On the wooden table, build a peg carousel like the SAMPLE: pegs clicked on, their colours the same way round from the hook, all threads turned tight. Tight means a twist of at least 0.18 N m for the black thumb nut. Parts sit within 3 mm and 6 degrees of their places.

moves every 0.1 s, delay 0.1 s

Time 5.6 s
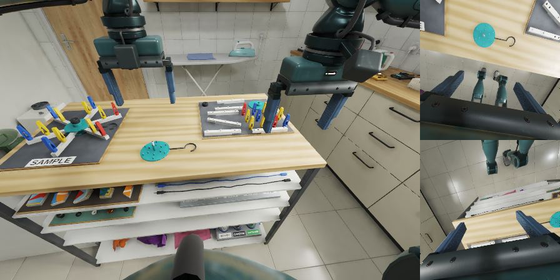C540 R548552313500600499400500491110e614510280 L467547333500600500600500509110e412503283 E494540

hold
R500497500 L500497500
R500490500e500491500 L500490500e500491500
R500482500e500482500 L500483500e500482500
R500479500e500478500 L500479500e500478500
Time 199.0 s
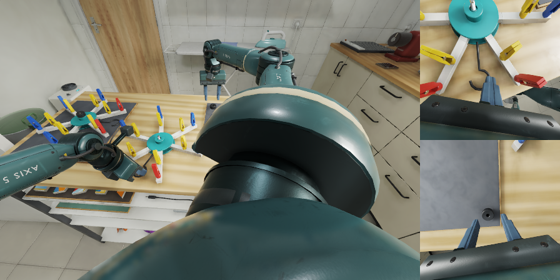C545 R510605420499600499400499494048e546545355 L449615322524592531580500440000e424534237 E435545

R500510502
hold
hold
hold
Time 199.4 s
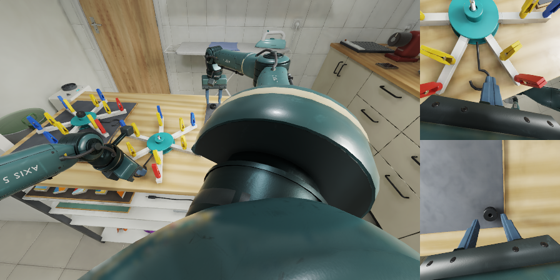C545 R510609421500600500400500495048e545546355 L449615322524592531580500440000e424534237 E435545

hold
R498505497
R498510494
R499513495
R499513498
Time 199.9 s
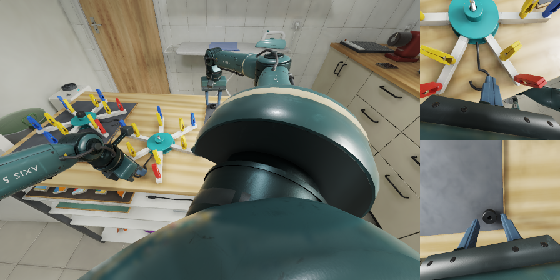C545 R510611419500600500400500494048e546546355 L449615322524592531580500440000e424534237 E435545

R499508500
hold
R500501500
R500501500500501500460
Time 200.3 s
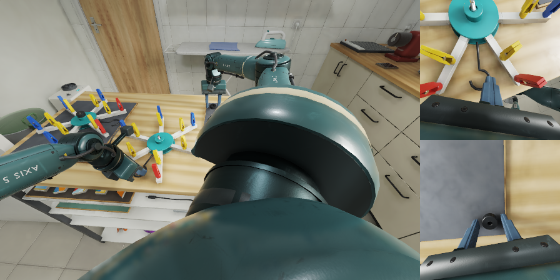C545 R510614419500600500400500495048e546546355 L449615322524592531580500440000e424534237 E435545

R500501500500501500460
R500500501500500500460
R500500501500500500467
hold
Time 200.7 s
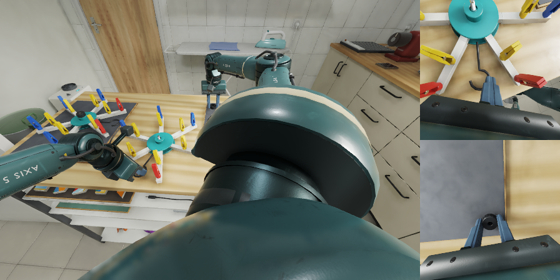C545 R510614419500600500400500495031e546546355 L449615322524592531580500440000e424534237 E435545

R499501500
hold
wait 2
R499488500
R497476497500499500500
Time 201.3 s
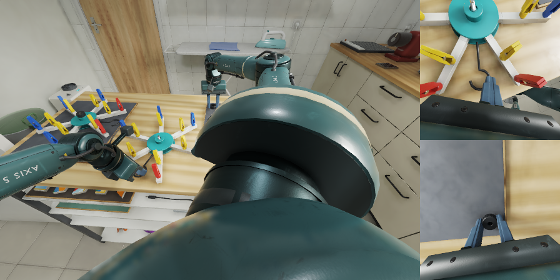C545 R509613419500600500400500495030e547546355 L449615322524592531580500440000e424534237 E435545

R486475485500495500500
R474481473499491500500
R467485465499489500500
R466487462500488500500
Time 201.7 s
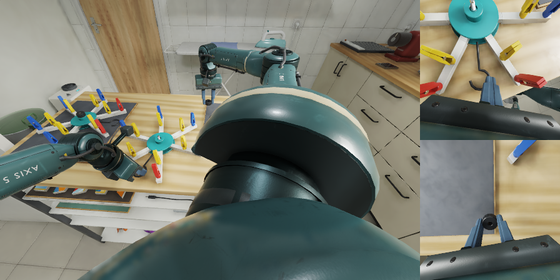C545 R500603409500600500401500484030e550543354 L449615322524592531580500440000e424534237 E435545

R465487462500485500500
R464487462499483500500
R464488462499482500500
R464488462499482500500
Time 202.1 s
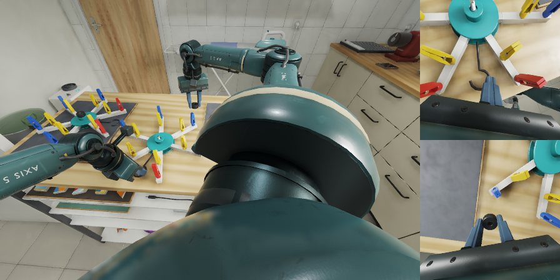C545 R487598395500600501406500465030e550543354 L449615322524592531580500440000e424534237 E435545

R465488462500482500500e486501505
R465488462500482500500e483500506
R465488462500480500500e478502506
R465488463499478500500e475503506
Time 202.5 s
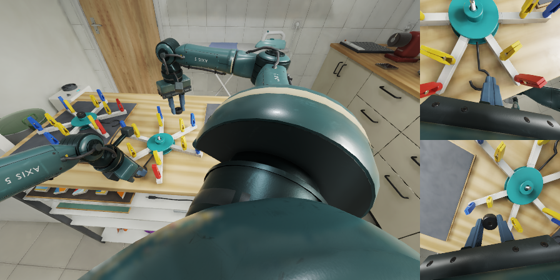C545 R472594378500600501420500440030e544544355 L449616322524592532580500440000e424534237 E435545

R465489463499473500500
R466492463500470500500
R471509468500475500500
R478526477500483500500
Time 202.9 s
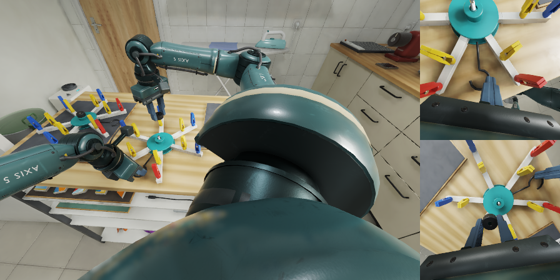C545 R456591361500600500452500412030e530546358 L449615322524592532580500440000e424534237 E435545

R489531488500491500500
R496526496
R499515501
R500507501
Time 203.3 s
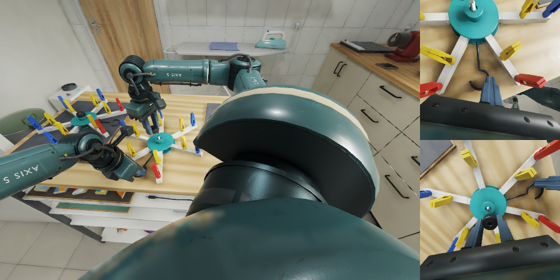C545 R453601358500600500459500409030e527549358 L449615322524592531580500440000e424534237 E435545

hold
hold
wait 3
R506502498
R511504496
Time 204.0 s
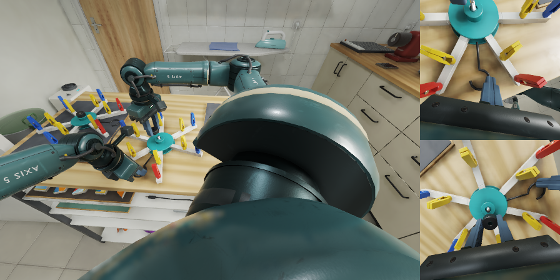C545 R453601358500600500459500409030e529549358 L449615322524592531580500440000e424534237 E435545

R510507497
R505508498
R501509499
R500508500
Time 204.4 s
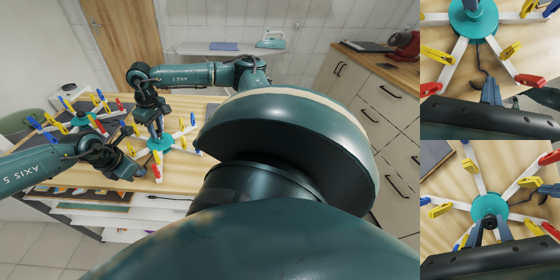C545 R456604356500600500459500409030e531549358 L449615322524592531580500440000e424534237 E435545

hold
R500502501
hold
hold
R499503500499500500506
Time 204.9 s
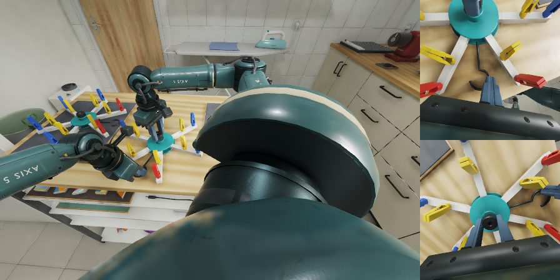C545 R457606356500600500459500409030e531549357 L449615322524592531580500440000e424534237 E435545

R499505500499504500500
R500504501500523500500
R500502501500544500500
R500501501499555500500
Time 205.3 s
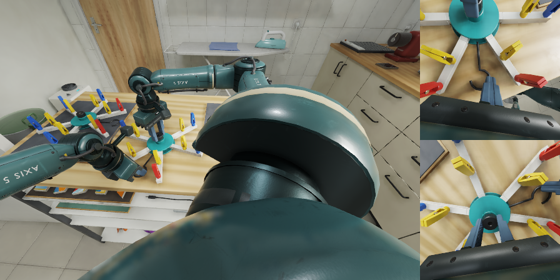C545 R456607356500600500447500415031e531550357 L449615322524592531580500440000e424534237 E435545

R500501501499557500500
R500501501499557500500
R500501501499557500500
R500501501499557500500e501498500
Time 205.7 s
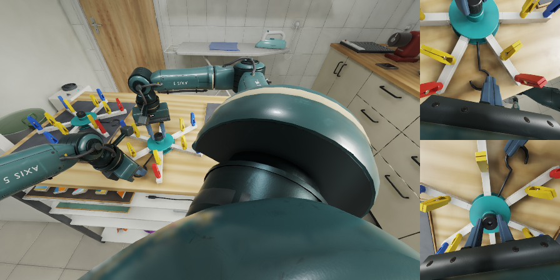C545 R456607356500600500402500480031e531551357 L449615322524592532580500440000e424534237 E435545

R500501501499557500500
R501501501500557501500
R500501501500557500500
R500501501499557500500
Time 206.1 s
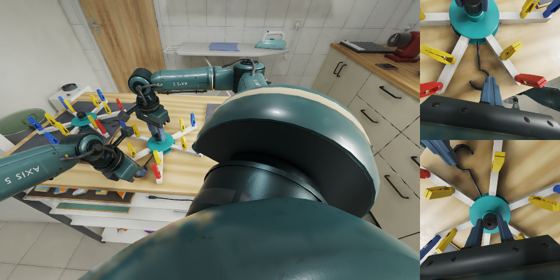C545 R456608356500600500420500560031e531551357 L449616322524592532580500440000e424535237 E435545

R500501500499558501500
R500501500500557500500
R500501500500557500500
R500500500499557500500e500497501
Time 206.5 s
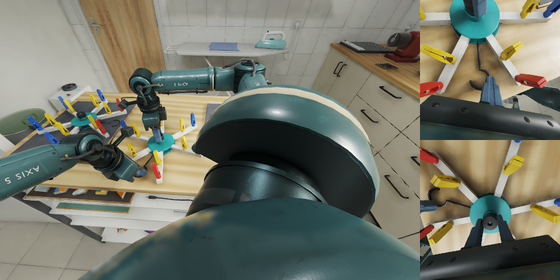C545 R456608357500600500502500600030e531552357 L449616322524592532580500440000e424534237 E435545

R500500500499557500500
R500500500499557500500
R499500500499557500500
R499500500499557501500
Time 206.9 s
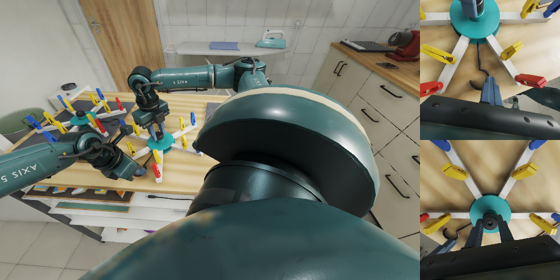C545 R457606357500600500575499566030e531550357 L449614322524592531580500440000e424534237 E435545

R499500500499557501500
R499500499499557501500
R499500499499556500500
R499500499499557501500
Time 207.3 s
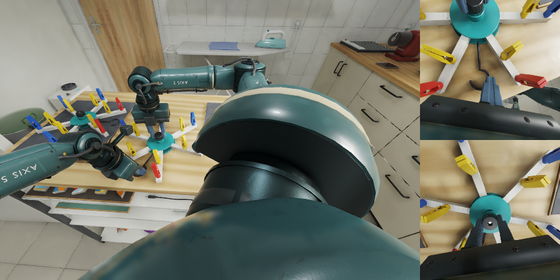C545 R457606357500600501600500498030e531551357 L449615322524592532580500440000e424534237 E435545

R499500499499557501500
R499500499499557501500e500497500
R499500500499553501500
R499500500499534501500
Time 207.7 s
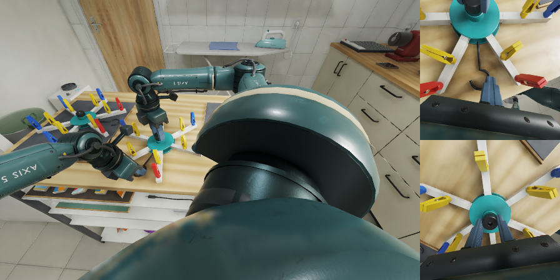C545 R457607356500600501558500418030e531551357 L449615322524592531580500440000e424534237 E435545

hold
R499500500500502500500
hold
hold
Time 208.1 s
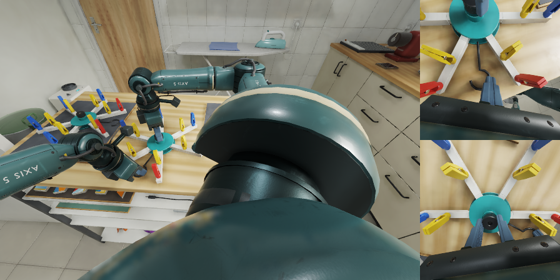C545 R456607357500600500540500408030e531551357 L449615322524592531580500440000e424534237 E435545

R500500500500500500512
hold
hold
hold
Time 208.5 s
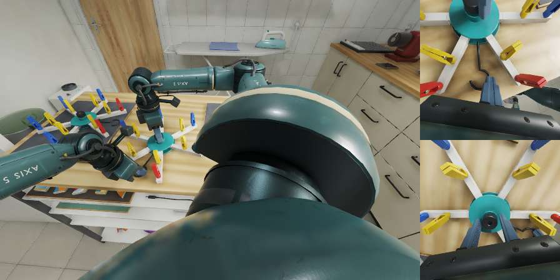C545 R456607356500600500540500408042e531551357 L449615322524592532580500440000e424534237 E435545

R500501500500496500500
R500501500500477500500
R500500501500456500500
R500500501500445500500
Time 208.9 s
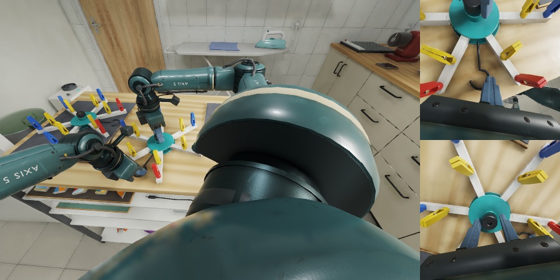C545 R456607356500600500567500426042e531551357 L449615322524592532580500440000e424534237 E435545

R500501500501443500500
R500501500501442500500
R500500501501443500500
R500500501501443499500
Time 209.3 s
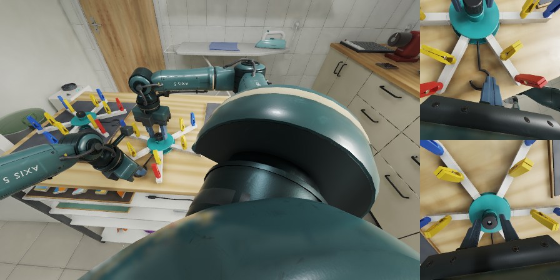C545 R457607356500600500600500491042e531551357 L449615322524592532580500440000e424534237 E435545

R500500500501443499500
R499500500500443500500
R499501500500444500500e500497500
R500501501501443500500
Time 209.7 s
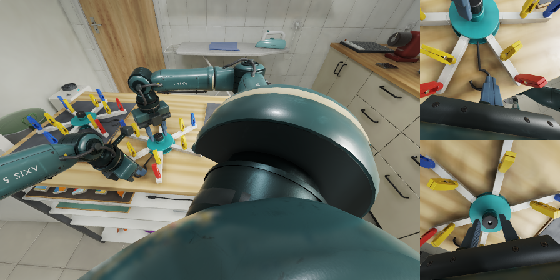C545 R456607356500600500574500567042e531552357 L449615322524592532580500440000e424534237 E435545

R500500501501443500500
R500501500500443500500
R499501500500443500500
R500500500501443500500
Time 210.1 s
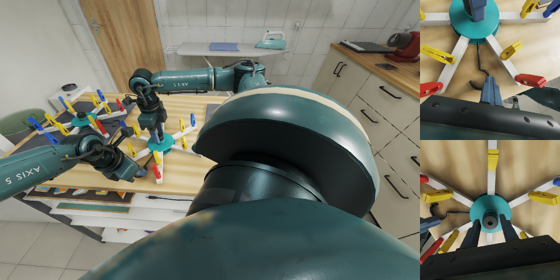C545 R456608356500600500489500599042e531552357 L449616322524592532580500440000e424535237 E435545

R500500501501443500500
R500500501501443500500
R500501501500443500500
R500501500500443499500
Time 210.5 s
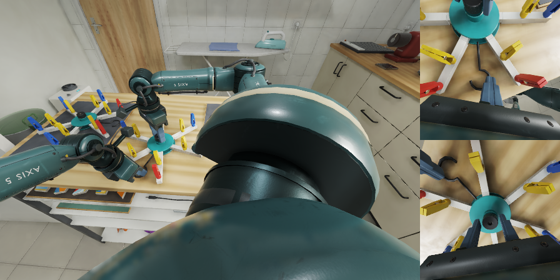C545 R456608356500600500425499566042e531552357 L449616322524592532580500440000e424535237 E435545

R500500500501443499500e499496501
R499500500501443500500
R499500501500443500500
R500500501500443500500
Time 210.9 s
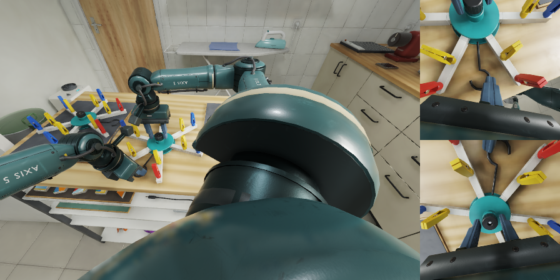C545 R456607356500600500401500489042e531550357 L449615322524592532580500440000e424534237 E435545

R500500500501443500500
R500501500501443500500
R500501501501447500500
R500500501500466500500
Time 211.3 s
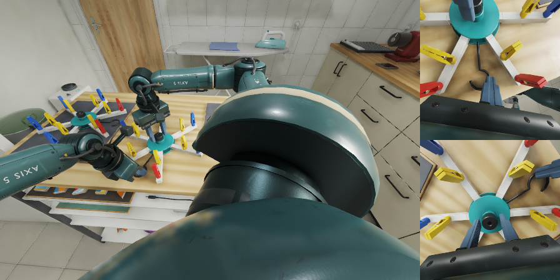C545 R456607356500600500442500419042e531550357 L449615322524592532580500440000e424534237 E435545

hold
R500501500
R500501500500500499496
hold
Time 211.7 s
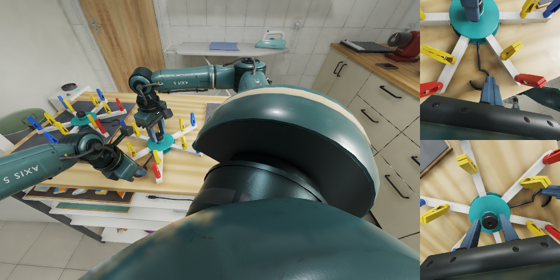C545 R456607356500600500459500409042e531550357 L449615322524592532580500440000e424534237 E435545

hold
R499500501500500500496
hold
R500500500500500501496
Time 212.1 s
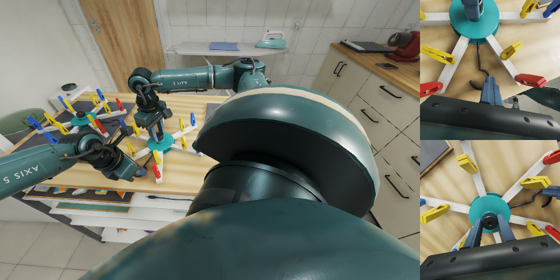C545 R456607357500600500459500409034e531550357 L449615322524592532580500440000e424534237 E435545

hold
R500501500500500500496
hold
hold
R500501500500504500506
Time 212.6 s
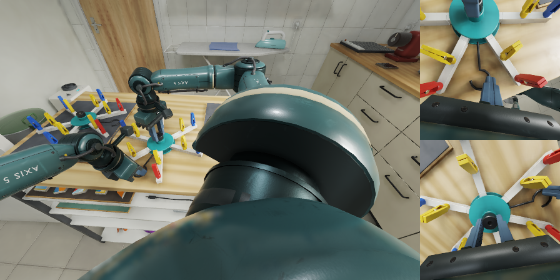C545 R456607357500600500459500409030e531550357 L449615322524592532580500440000e424534237 E435545

R500501500500524500500
R500501500499544500500
R500501500499555500500
R500501500499557500500e500499500
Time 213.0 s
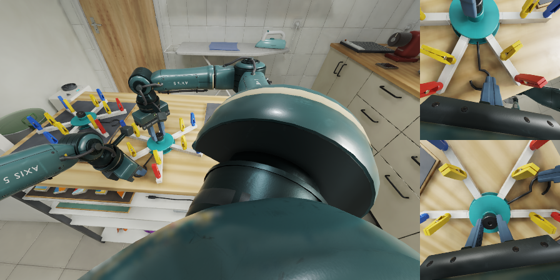C545 R456607357500600500432500427029e531550357 L449615322524592532580500440000e424534237 E435545

R500501500499557500500
R500501500499556501500
R500501500499556501500
R500501500499557501500
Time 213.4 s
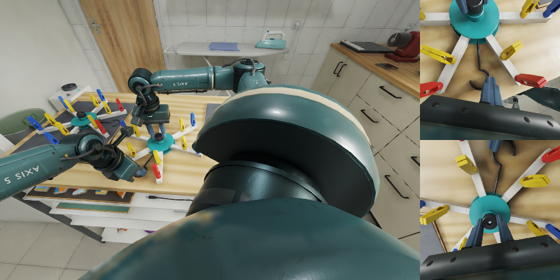C545 R457608357500600501400500502029e531551357 L449616322524592532580500440000e424534237 E435545

R500500500499557501500
R500500500499557501500e500499500
R499500500499556501500
R499500500499557501500
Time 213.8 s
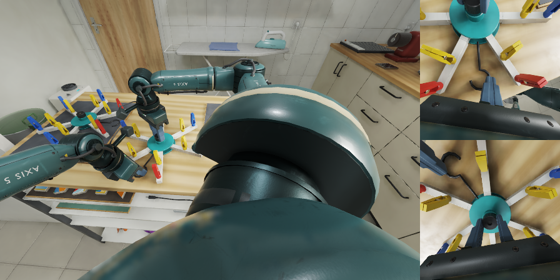C545 R457608356500600501443500582029e531551357 L449616322524592531580500440000e424534237 E435545

R499500500499557501500
R500500500499557501500
R500500500499556500500e501499500
R500500500499557500500
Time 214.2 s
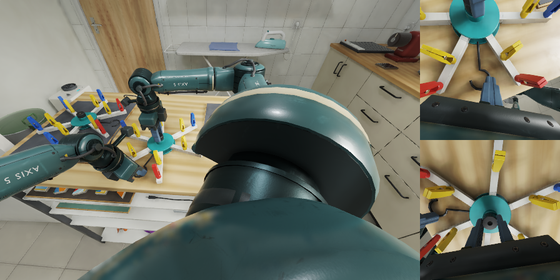C545 R457608356500600500512500599029e531552357 L449616322524592531580500440000e424534237 E435545

R499500500499557500500
R499500500499557500500
R499500500499557501500
R499500500499557501500e501497501
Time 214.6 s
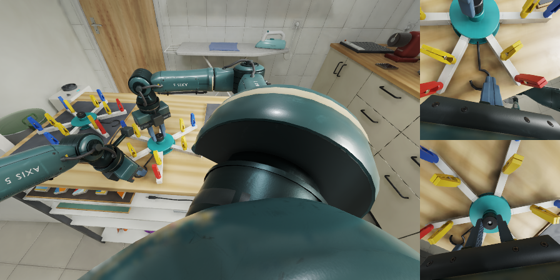C545 R457608357501600501588499548029e531552357 L449616322524592531580500440000e424535237 E435545

R499500500499557501500
R499500500499558501500
R500500500499557501500
R500500500499557501500
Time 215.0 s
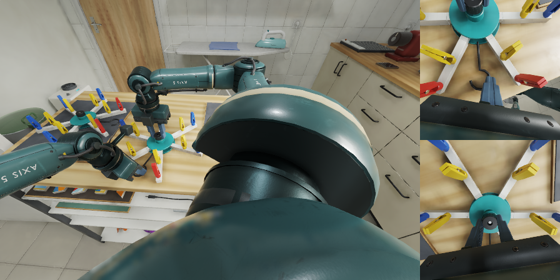C545 R457607357500600500595500467029e531551357 L449615322524592531580500440000e424534237 E435545

R500500500499557501500
R499500500499553500500
R499500500499534500500
hold
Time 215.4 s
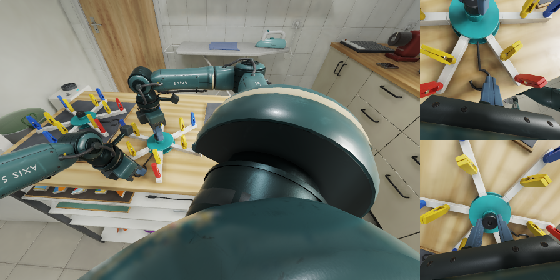C545 R457607357500600500550500413029e531551357 L449615322524592531580500440000e424534237 E435545

R500500500500502501500
hold
hold
R500500500499500500513
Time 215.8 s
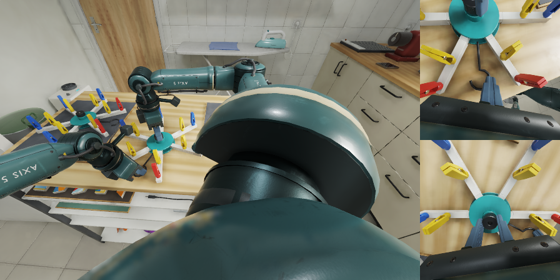C545 R456607357500600500540500408029e531551357 L449615322524592531580500440000e424534237 E435545

hold
R500500500500500500500
hold
R500501501500499500500
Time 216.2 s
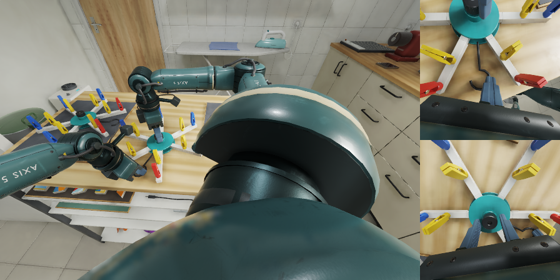C545 R456607356500600500540500408042e531551357 L449615322524592532580500440000e424534237 E435545

R500502501500492500500
R500502500500483500500
R500502500500466500500
R499501500501452500500
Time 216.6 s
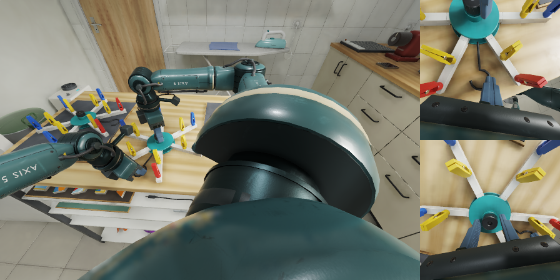C545 R457607356500600500556500417042e531551357 L449615322524592532580500440000e424534237 E435545

R499500501501445500500
R500500500501444500500e500496500
R500501501500443500500
R500501501501443500500
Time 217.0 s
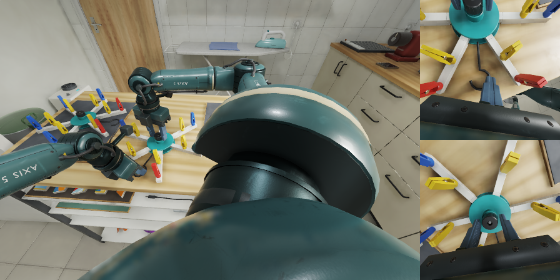C545 R456607356500600500596500472042e531551357 L449615322524592531580500440000e424534237 E435545

R500501500501443500500
R500500500501444500500
R500500501501444500500
R500500501501444500500
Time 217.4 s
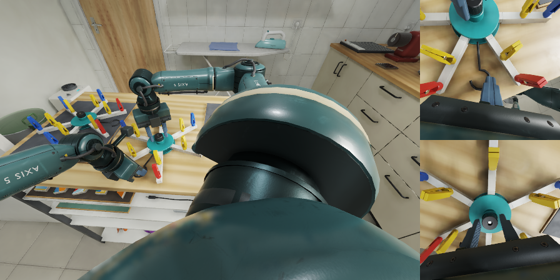C545 R457608356500600500579500562042e531551357 L449616322524592532580500440000e424534237 E435545

R499500500500444499500
R500501500500443499500
R499501500501443500500
R500500501501443500500e501495501
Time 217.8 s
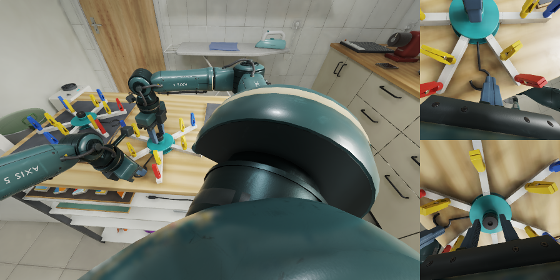C545 R456608356500600500519500598042e531552357 L449616322524592532580500440000e424534237 E435545

R500500501500444500500
R500500501500443500500
R500501500501443500500
R500501500501444500500
